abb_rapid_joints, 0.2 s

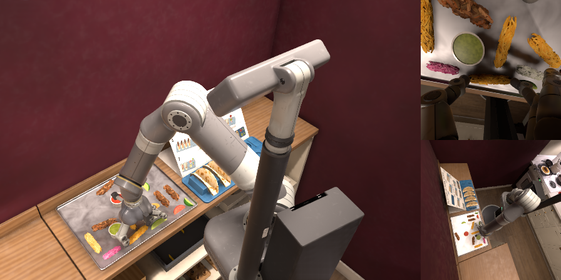R joints -51 36 -6 122 1 26 99, 369 316 915, 0 -1 -100, 40 -92 1, 87, tips 0 -58 176, 30 113 167, 0 53 178, -30 111 168. Torso joints 862. Base. Camera -422 524 2083, 63 -39 -67, -48 -87 5
MoveAbsJ [-51.4,35.5,-6.1,122.4,1.2,26.2,98.9], vmax, fine, tool0;
g_MoveTo 87.5;
Set_thumb [0.0,-57.7,175.7];
Set_index [30.3,113.3,166.5];
Set_middle [0.0,53.1,177.8];
Set_ring [-30.3,111.2,167.6];
Set_torso [862.5];
Set_base [0.0,0.0,0.0];

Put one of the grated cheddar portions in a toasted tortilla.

MoveAbsJ [-52.3,30.9,-7.3,123.0,-0.6,30.7,98.2], vmax, fine, tool0;
g_MoveTo 72.2;
Set_thumb [0.0,-51.6,175.7];
Set_index [30.3,112.7,166.6];
Set_middle [0.0,44.9,177.6];
Set_ring [-30.3,106.6,170.2];
Set_base [0.2,0.0,0.0];
